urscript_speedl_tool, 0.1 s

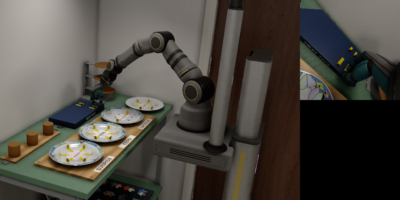R -208 696 1819, 13 99 -5, -93 14 34, 6, tips 12 26 104, 13 52 106, 5 37 62. Base. Camera 731, 3 34 94, 100 -8 0

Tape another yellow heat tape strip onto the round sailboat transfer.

speedl(in_tool([0.000, 0.000, 0.000, 0.00, 0.00, 0.00]), a=5)
rq_move(255)
set_thumb([0.000, 0.020, 0.000])
set_index([0.010, -0.020, 0.000])
set_middle([0.000, 0.000, 0.000])
set_base([0.000, 0.000, 0.00])
